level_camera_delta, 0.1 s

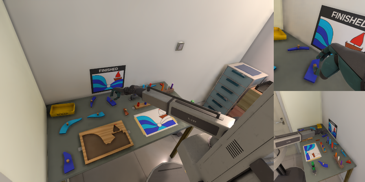R -94 781 857, -42 90 -8, -64 -23 73, 29, tips 15 27 121, 24 70 123, 6 71 122, -8 31 77, -18 32 69. Base. Camera 851, 9 62 78, 99 -14 0

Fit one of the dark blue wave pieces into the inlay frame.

R491511502500507500496t500504500i500497500m500498500r500500497l501500499 B500500500
